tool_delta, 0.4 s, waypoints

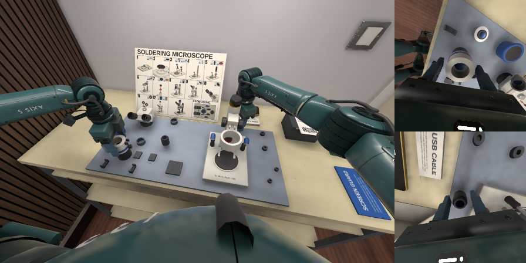R 175 444 473, 0 100 0, 30 0 -95, 46. L -279 414 341, 0 100 0, -6 0 100, 74. Base. Head 10 46. Camera 1344, 0 72 70, 100 0 0

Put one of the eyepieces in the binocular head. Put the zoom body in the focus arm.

R500500500500499500460 L500500500500500500460 B500500500 E499500
